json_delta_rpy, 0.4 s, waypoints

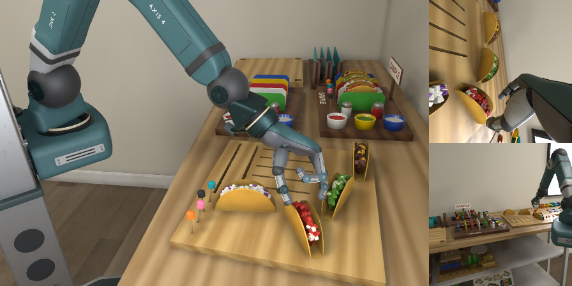R 346 -530 102, -23 -50 -84, 91 -41 0, 30, tips 15 15 124, 15 78 125, 7 43 75. Base. Camera -63 -893 495, 47 75 -46, 83 -55 -6

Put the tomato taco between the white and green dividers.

{"arm": {"position": {"x": -1.4, "y": -2.1, "z": -25.2}, "rotation": {"roll": -1.0, "pitch": 0.4, "yaw": 0.7}, "thumb": {"thumb_x": 0.1, "thumb_y": -0.2, "thumb_z": 0.0}, "index": {"index_x": 0.1, "index_y": 0.6, "index_z": 0.2}, "middle": {"middle_x": 0.0, "middle_y": 0.0, "middle_z": 0.1}}}
